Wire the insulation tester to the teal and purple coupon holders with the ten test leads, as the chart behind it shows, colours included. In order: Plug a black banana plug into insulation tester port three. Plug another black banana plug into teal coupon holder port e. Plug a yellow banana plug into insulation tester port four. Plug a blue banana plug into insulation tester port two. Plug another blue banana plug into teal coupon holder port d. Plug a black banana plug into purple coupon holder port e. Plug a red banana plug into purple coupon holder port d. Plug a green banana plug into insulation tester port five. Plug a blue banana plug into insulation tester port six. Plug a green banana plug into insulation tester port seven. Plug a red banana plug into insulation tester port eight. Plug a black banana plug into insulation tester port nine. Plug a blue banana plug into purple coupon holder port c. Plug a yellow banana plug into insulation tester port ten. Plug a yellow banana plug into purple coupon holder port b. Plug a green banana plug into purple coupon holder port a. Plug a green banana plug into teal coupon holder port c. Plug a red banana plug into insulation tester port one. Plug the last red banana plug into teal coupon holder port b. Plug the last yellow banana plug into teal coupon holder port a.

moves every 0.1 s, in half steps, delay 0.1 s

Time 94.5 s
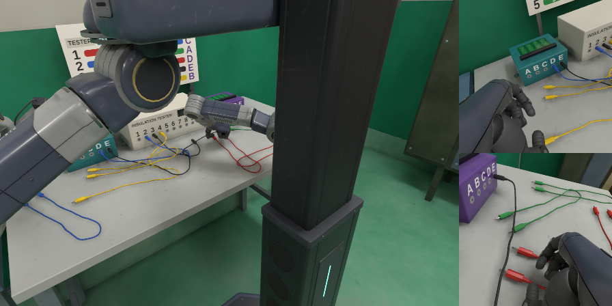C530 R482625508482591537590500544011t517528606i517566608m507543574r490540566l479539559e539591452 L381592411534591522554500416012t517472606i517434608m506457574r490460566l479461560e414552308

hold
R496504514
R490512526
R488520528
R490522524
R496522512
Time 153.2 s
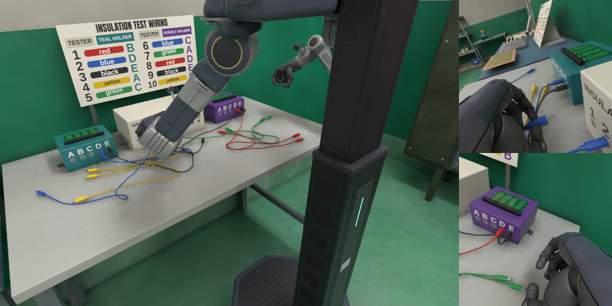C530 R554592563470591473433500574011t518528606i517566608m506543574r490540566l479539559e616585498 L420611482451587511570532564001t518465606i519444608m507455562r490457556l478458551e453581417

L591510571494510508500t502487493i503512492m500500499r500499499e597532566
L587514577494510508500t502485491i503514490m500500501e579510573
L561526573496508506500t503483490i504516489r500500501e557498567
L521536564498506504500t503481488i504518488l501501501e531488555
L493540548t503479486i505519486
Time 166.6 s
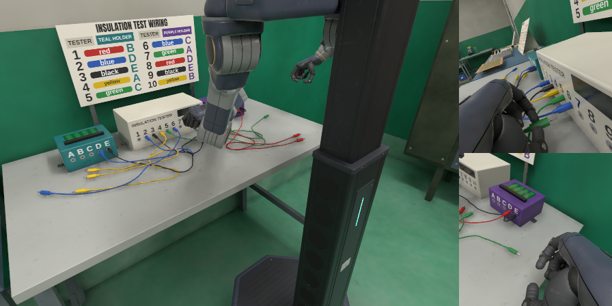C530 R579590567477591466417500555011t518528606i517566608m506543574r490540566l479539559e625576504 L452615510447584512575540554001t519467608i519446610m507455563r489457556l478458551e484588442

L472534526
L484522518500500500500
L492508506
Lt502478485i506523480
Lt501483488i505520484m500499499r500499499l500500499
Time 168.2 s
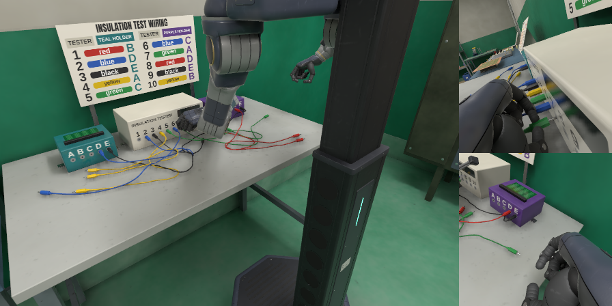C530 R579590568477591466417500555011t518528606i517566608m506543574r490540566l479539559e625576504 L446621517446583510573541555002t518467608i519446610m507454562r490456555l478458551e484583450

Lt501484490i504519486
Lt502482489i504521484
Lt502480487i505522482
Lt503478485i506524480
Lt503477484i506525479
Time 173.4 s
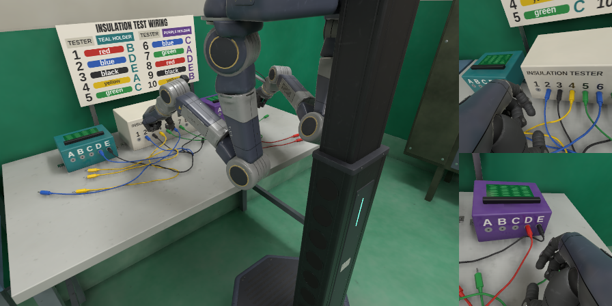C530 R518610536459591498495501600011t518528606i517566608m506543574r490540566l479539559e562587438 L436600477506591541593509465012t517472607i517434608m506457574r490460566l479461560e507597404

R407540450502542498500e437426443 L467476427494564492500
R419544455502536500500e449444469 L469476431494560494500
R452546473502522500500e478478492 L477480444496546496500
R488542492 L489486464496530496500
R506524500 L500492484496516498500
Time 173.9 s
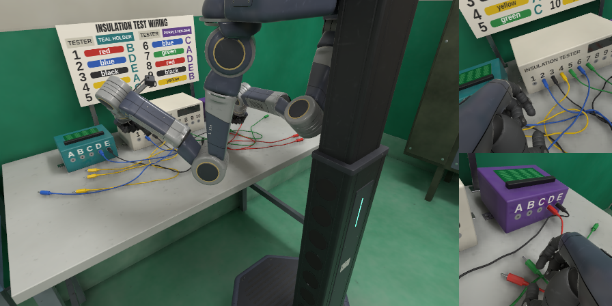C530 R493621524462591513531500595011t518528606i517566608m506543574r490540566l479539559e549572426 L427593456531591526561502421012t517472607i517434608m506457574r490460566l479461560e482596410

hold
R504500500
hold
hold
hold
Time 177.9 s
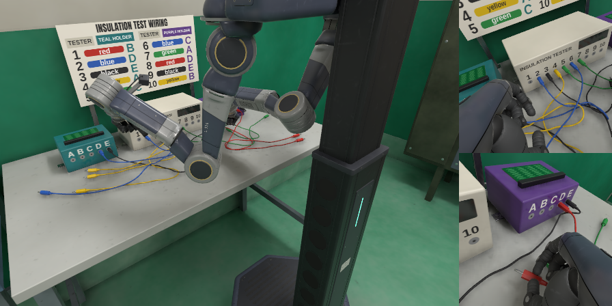C530 R483620524460591512539505592001t518534607i519556609m506544567r490540560l479540553e541569430 L426592453535591521553500415012t517472607i517434608m506457574r490460566l479461560e478595409

R403480456476564518500t502519489i504483489e433466553
R409490467480558518500t502521487i504481487m500501498r500501498l500501499e433456555
R438508495488538512500t503523485i505479485l500501499e439444545
R468516509496514508500t502522486i505480485m500501499r500501499e456444523
R490510504t502519489i504482488m500501499r499501499e480466504
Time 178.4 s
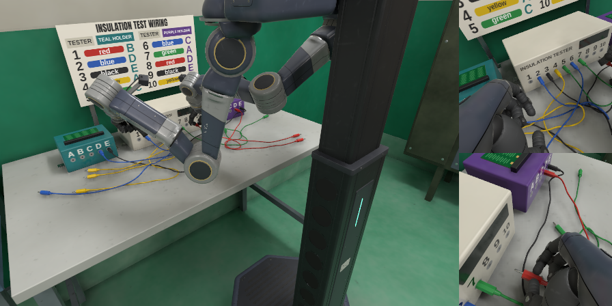C530 R461615515455588516575527560001t518534607i519556609m506544563r490541557l478541551e523557442 L426593453535591521553500415012t517472607i517434608m506457574r490460566l479461560e478595409

Rt502521487i504480486r499502499e494490500
Rt502519488i504482487
Rt501515492i503486491m500500499l500501499
R502500500t501513493i502488492
Rm501500500
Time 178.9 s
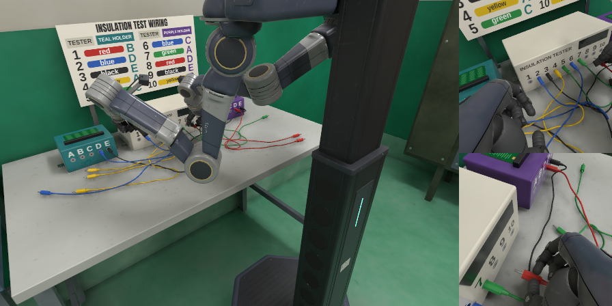C530 R458617516454587517576529558001t518534607i519556609m506545562r490543555l478542550e521553442 L426592453535591521553500415012t517472607i517434608m506457574r490460566l479461560e478595409

Rm500500501l500500501
hold
hold
hold
hold
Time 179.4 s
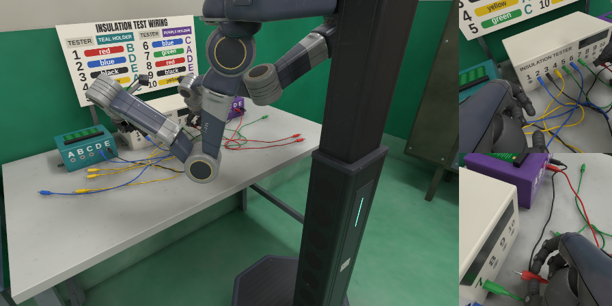C530 R458617516454587517576529558001t518534607i521556609m506545562r489544555l477543551e521553442 L426592453535591521553500415012t517472607i517434608m506457574r490460566l479461560e478595409

hold
hold
hold
hold
hold
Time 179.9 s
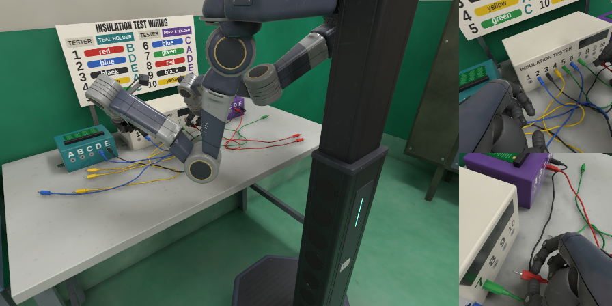C530 R458617516454587517576529558001t518534607i521556609m506545562r489544555l477543551e521553442 L426592453535591521553500415012t517472607i517434608m506457574r490460566l479461560e478595409

hold
hold
hold
hold
hold
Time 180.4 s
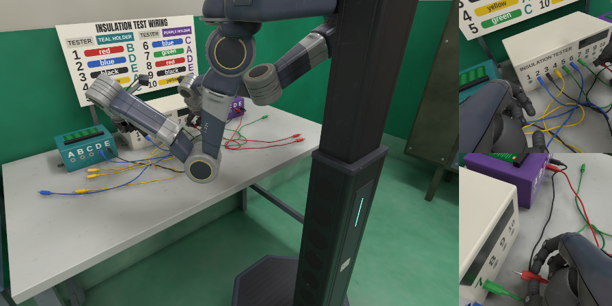C530 R458617516454587517576529558001t518534607i521556609m506545562r489544555l477543551e521553442 L426592453535591521553500415012t517472607i517434608m506457574r490460566l479461560e478595409

hold
hold
hold
R506498498 B502501500
R512498496 B503503500
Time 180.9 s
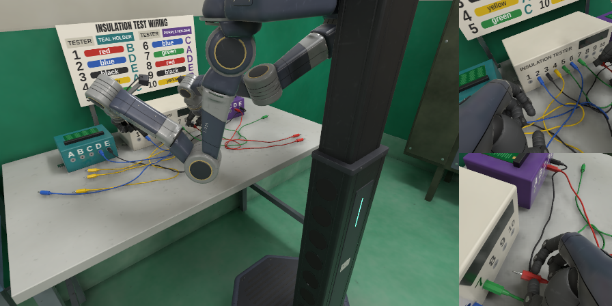C530 R458617516454587517576529558001t518534607i521556609m506545562r489544555l477543551e521553442 L426592453535591521553500415012t517472607i517434608m506457574r490460566l479461560e478595409

R516500496 B505504500
R518500496 B507505500
R522500496 B508506500
R526500496 B509508500
R528498492 B510508500
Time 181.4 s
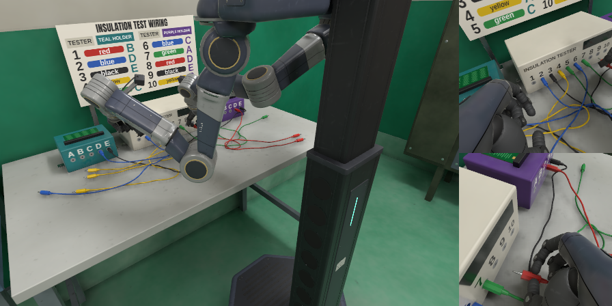C530 R458617516454587517576529558001t518534607i521556609m506545562r489544555l477543551e520554440 L422592454535591521553500415012t517472607i517434608m506457574r490460566l479461560e474595411

R530498492 B511509500
R532500491 B512509500
R532500491 B512509500
R532498493 B512509501
R532498493 B512510500
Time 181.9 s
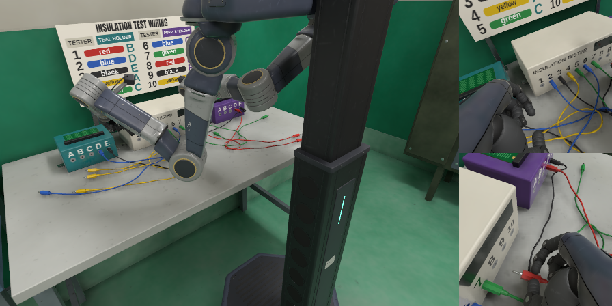C530 R458617516454587517576529558001t518534607i521556609m506545562r489544555l477543551e516555436 L416592456535591521553500415012t517472607i517434608m506457574r490460566l479461560e467595413

R532498491 B512510500
R530500492 B511509500
R528500492 B510508500
R526498494 B509507500
R522498496 B508506500
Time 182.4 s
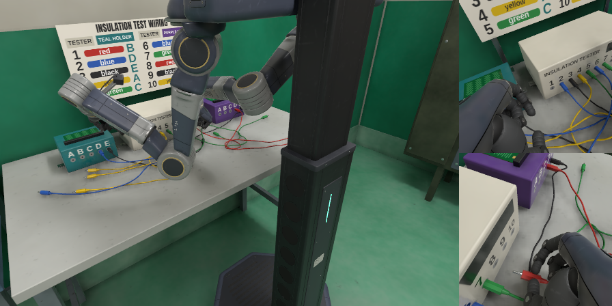C530 R458617516454587517576529558001t518534607i521556609m506545563r489544555l477543551e513556432 L407593458535591521553500415012t517472607i517434608m506457574r490460566l479461560e459595414

R518500496 B506505500
R514498498 B505504500
R510498496
B502501500
hold
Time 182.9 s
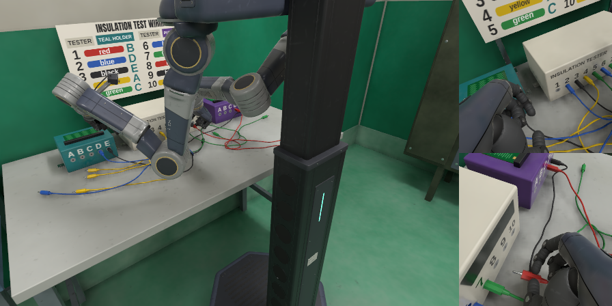C530 R458617516454587517576529558001t518534607i521556609m506545563r489544555l477543551e512557431 L403593459535591521553500415012t517472607i517434608m506457574r490460566l479461560e455595415

hold
hold
hold
R504492494
R506490492498502500500e506508500
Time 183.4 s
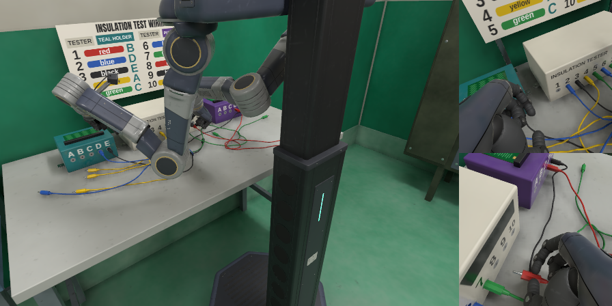C530 R458617516454587517576529558001t518534607i521556609m506545563r489544555l477543551e512557431 L403592459535591521553500415012t517472607i517434608m506457574r490460566l479461560e455595416

R496506504e500524518
R484524522e495536536
R482528528e493536542
R486524522500500500500e497530536
R494514510e498518520
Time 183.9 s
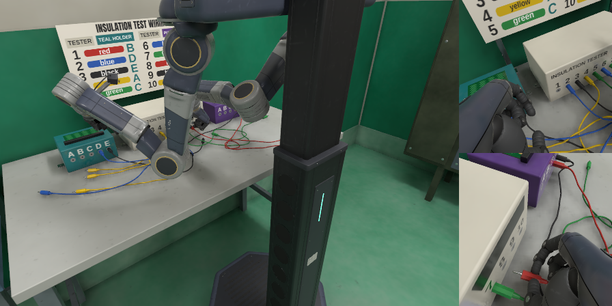C530 R455621520454587517577529557001t518534607i521556609m506545563r489544555l477543551e511563437 L403592459534591521553500415012t517472607i517434608m506457574r490460566l479461560e455595416

hold
hold
R502498500
hold
R504498508
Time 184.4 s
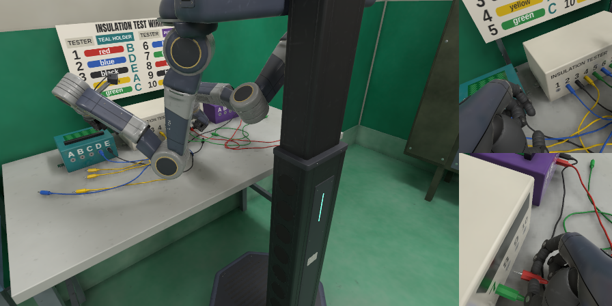C530 R454622520454587517576529557001t518534607i521556609m506545563r489544555l477543551e511565439 L403592459535591521553500415012t517472607i517434608m506457574r490460566l479461560e455595416

R504496512
R500496510
R496496508
R496494506
R496494506
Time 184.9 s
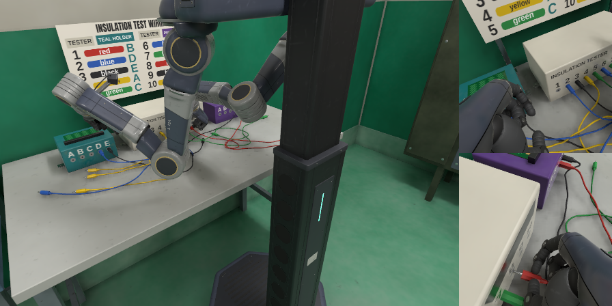C530 R453622523454587517577529557001t518534607i521556609m506545563r489544555l477543551e510565441 L403592459535591521553500415012t517472607i517434608m506457574r490460566l479461560e455595416

R494494506
R492492504t502515491i500485490l501499500
R494494504t503517490i501483489
Rt504519488i502481486
Rt505522486i504479484
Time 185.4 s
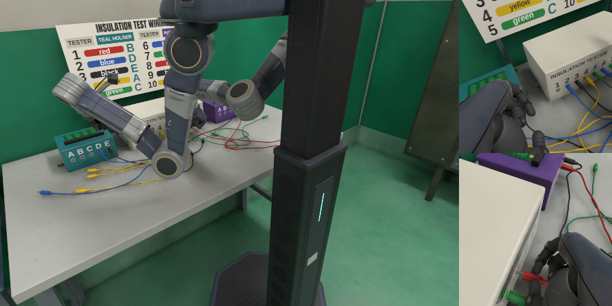C530 R452621524454587517577529557001t516534607i519556610m506545563r489544555l478542551e508564442 L403592459535591521553500415012t517472607i517434608m506457574r490460566l479461560e455595416

Rt505524484i505477482
Ri506477481
R496498508
R490496516500502500500
R486496516500504500500
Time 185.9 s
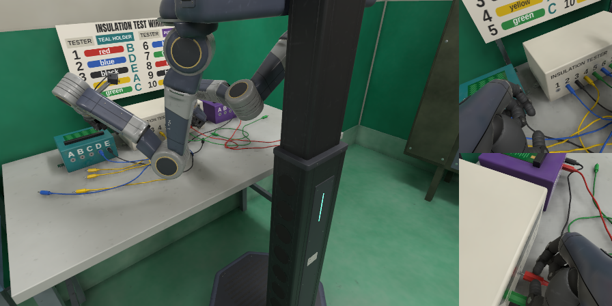C530 R452621525454588517577529557001t515534607i518557610m506545563r489544555l478542551e508564443 L403592459534591521553500415012t517472607i517434608m506457574r490460566l479461560e455595416

R486494516502504502500
R486494516
R486494518
R488494516
R490494514
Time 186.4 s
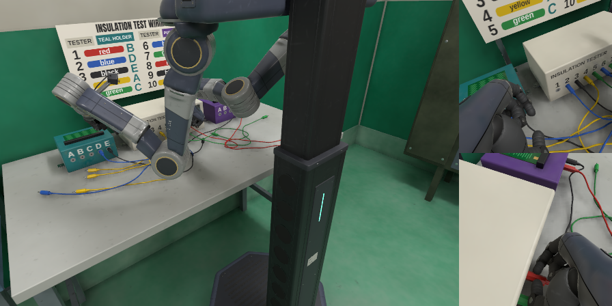C530 R450621527455588517578529555000t513536606i518557610m506545563r489544555l478542551e505563446 L403592459534591521553500415012t517472607i517434608m506457574r490460566l479461560e455595416

R490494514502500502500
hold
R496494508502498502500
R502496504502494502500
R506496500500494502500
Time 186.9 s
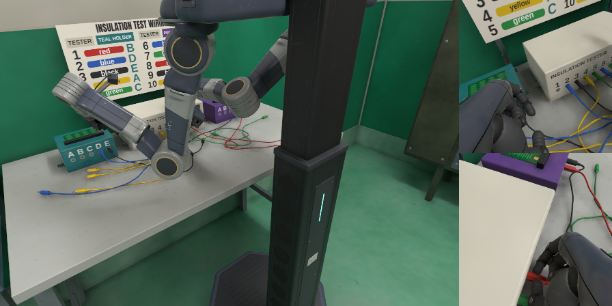C530 R450621527455588518578529556000t513536607i518557610m506545563r489544555l478542551e505563446 L403592459534591521553500415012t517472607i517434608m506457574r490460566l479461560e455595416

R508498496500494500500
hold
hold
hold
hold
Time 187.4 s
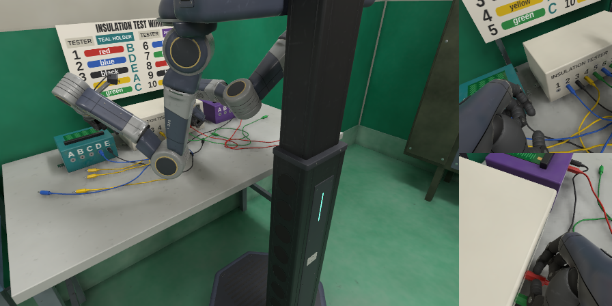C530 R450621526454588516576529558001t515535607i518556610m506545563r489544555l478542551e507564444 L403593459535591521553500415012t517472607i517434608m506457574r490460566l479461560e455595416

Rt504519489i504481487
Rt501507497i501493496
Rt500499500i500501500
Rt500498500i500502500
Rt500496501i500504500
Rt500495500i499505500
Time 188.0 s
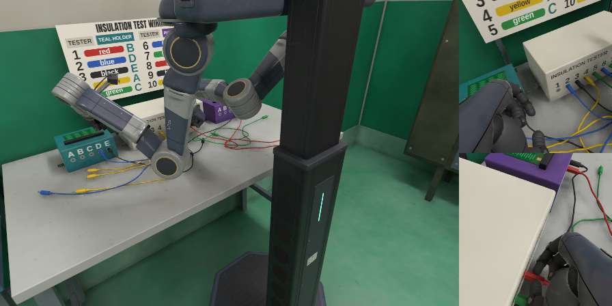C530 R450621526454588516576529558002t514534607i518557610m506545563r489544555l478542551e507564444 L403592459535591521553500415012t517472607i517434608m506457574r490460566l479461560e455595416

Rt501492499i499509498m500499505r500498504l501499504
Rt502496499i499507498m500498507r500499503l500499503
Ri500504498m500499508r500498506l501498506
Rt502501500i500500499m500500506r500499503l500499503
R504496498m500500505r501497504 L504498498500498500500
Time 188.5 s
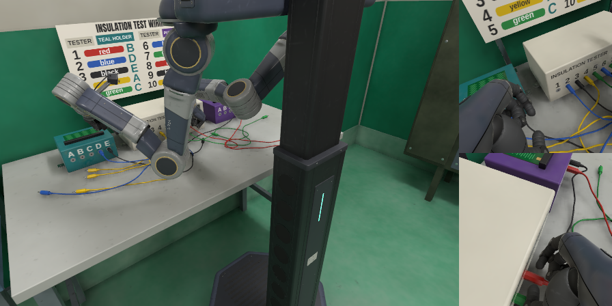C530 R451621526454588516576529558013t516527607i517567608m506543569r490542559l478540554e507564444 L403593459535591521553500415012t517472607i517434608m506457574r490460566l479461560e455595416

R512480496r501498503l500500502e508508496 L504504496500486502500
R524460492502498498500r500499503e518514490 L504512496498472504500
R546448475508494490500e538518469 L504520492496452504500
R571446461514486484500r500501501l501500502 L504528490494436504500
R600458484514464486500r500501501 L506532486494428506500
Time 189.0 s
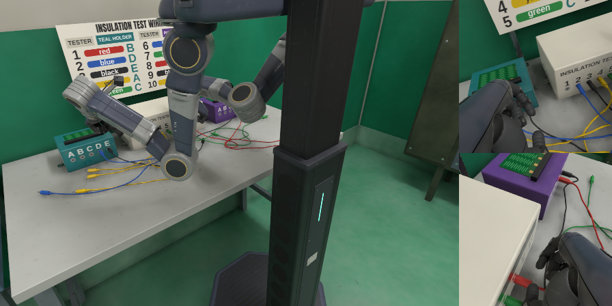C530 R456613524457589518576525561012t517528607i517566608m506543574r490539565l478539558e512566440 L403595459528592527570500428012t517472607i517434608m506457574r490460566l479461560e464597415

R620472518508444492500 L506532486492424506500
R629476538506436494500r500500501e596560496 L506534490490424504500
R627476544506436496500e594562518 L504534492490424502500
R621476542508438498500e585558535 L502532492492428500500
R613474536508440498500e571550543 L502530492492436500500
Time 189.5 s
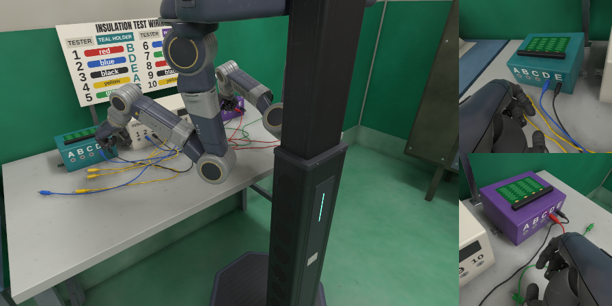C530 R487605527458591505539513591012t517528606i517566608m506543574r490540566l479539559e537581435 L402605455504595530600499491012t517472607i517434608m506457574r490460566l479461560e488597411

R607476532506442498500e549542551 L504522492494448502500
R603476530506444500500e527536564 L502514494496464502500
R603478532506444500500e519540584 L502510496496476500500
R605478532506444500500e530542610 L502504498498488500500
R607478534506442502500e554536625
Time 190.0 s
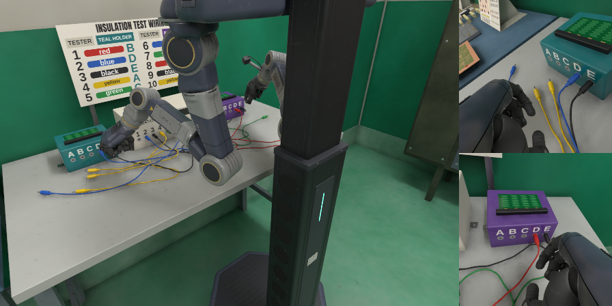C530 R517599536461591488486506599012t517528606i517566608m506543574r490540566l479539559e549593452 L402611454491596525594500534012t517472607i517434608m506457574r490460566l479461560e489597408

R611478534506440504500
R611478532504440504500
R588480523502454504500
R558486515502470502500e563490553
R526494506502484502500
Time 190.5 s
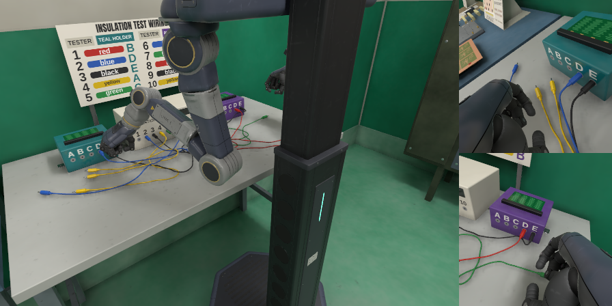C530 R544593544468592476441501581012t517528606i517566608m506543574r490540566l479539559e569597483 L402611454490597524594501535012t517472607i517434608m506457574r490460566l479461560e489596408

R506498500500494500500
hold
hold
hold
hold
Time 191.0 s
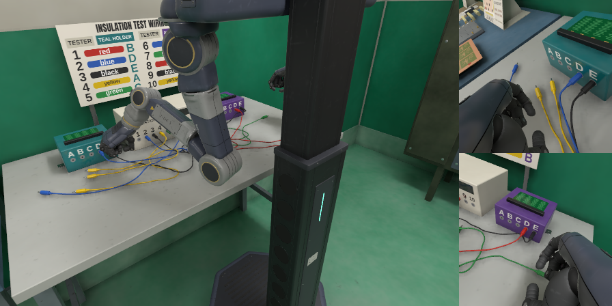C530 R549592546470591473433500574012t517528606i517566608m506543574r490540566l479539559e574596486 L402611454490597524594501535012t517472607i517434608m506457574r490460566l479461560e489597408

R500498496 L500500496
hold
R500500496 L500500496
hold
hold
R500498498
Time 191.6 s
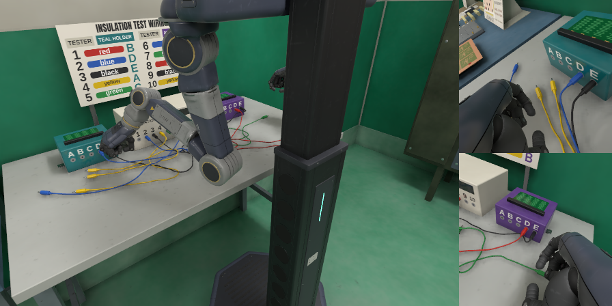C530 R549592545470591473433500574012t517528606i517566608m506543574r490540566l479539559e573596485 L402611453490597524594501535012t517472607i517434608m506457574r490460566l479461560e489597408

B499499497
B495498488
B489495474
B484492461
L506496496500500500500 B480490450
B475489441
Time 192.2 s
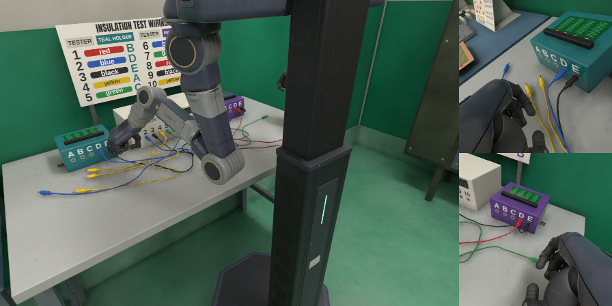C530 R557592543469592474437501578012t517528606i517566608m506543574r490540566l479539559e581596480 L406611459492597525595500530012t517472607i517434608m506457574r490460566l479461560e492596409

B472488433
B470488429
B470487427
B470487427
B471488430
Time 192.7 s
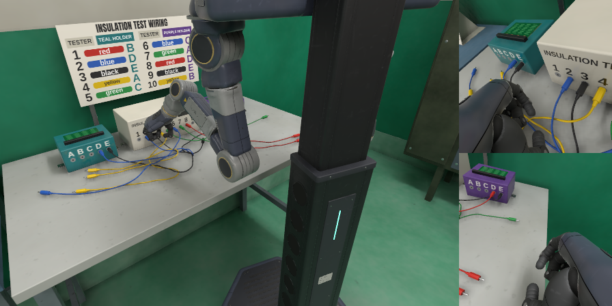C530 R602592521463591484461500592012t517528606i517566608m506543574r490540566l479539559e606596456 L434611481499597526600500503012t517472607i517434608m506457574r490460566l479461560e502597410

B474489436
B477490445
B481491455
B486493466
B492496479
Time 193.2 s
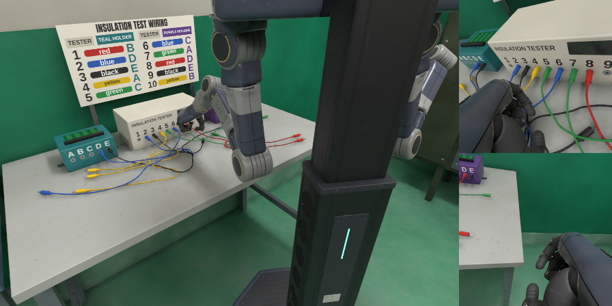C530 R634592493460591493483500598012t517528606i517566608m506543574r490540566l479539559e623596430 L461611493505597525598500480012t517472607i517434608m506457574r490460566l479461560e510597409

hold
hold
hold
hold
hold
